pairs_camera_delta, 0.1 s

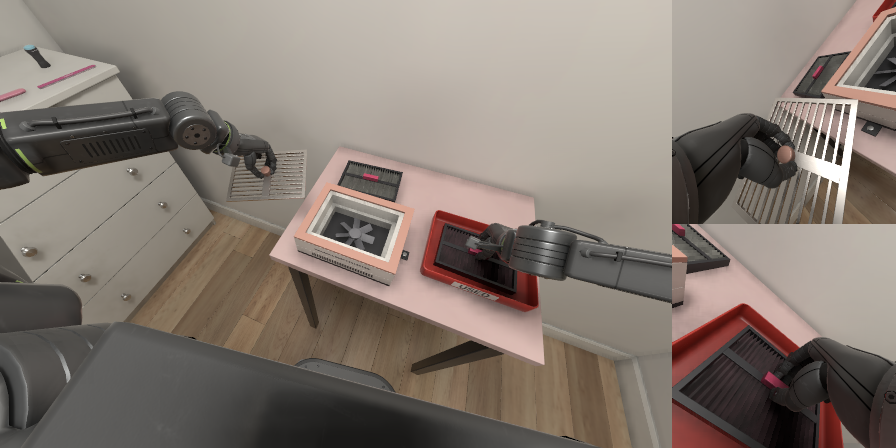R 329 63 554, -1 56 83, 44 -74 51, 8, tips 13 28 105, 20 48 106, 5 49 105, -9 36 47, -18 35 42. L -175 -124 586, 0 57 82, -62 64 -45, 10, tips 14 -31 103, 23 -55 105, 4 -51 105, -8 -36 47, -18 -35 43. Base. Camera 1324, 0 -57 -82

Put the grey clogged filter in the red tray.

R: position x=+0 y=-7 z=-9 grip=+2 thumb thumb_x=+0 thumb_y=-2 thumb_z=+0 index index_x=+0 index_y=+2 index_z=+0 middle middle_x=+0 middle_y=+2 middle_z=+0 ring ring_x=+0 ring_y=+0 ring_z=+0 little little_x=+0 little_y=+0 little_z=+0 | L: position x=+0 y=+0 z=+0 rotation rx=+0.0 ry=+0.1 rz=+0.0 grip=-10 thumb thumb_x=+0 thumb_y=-5 thumb_z=-2 index index_x=-2 index_y=+5 index_z=-1 middle middle_x=+1 middle_y=+1 middle_z=-1 ring ring_x=+0 ring_y=+0 ring_z=+0 little little_x=+0 little_y=+0 little_z=+0 | base forward=+0 left=+0 turn_left=+0.0
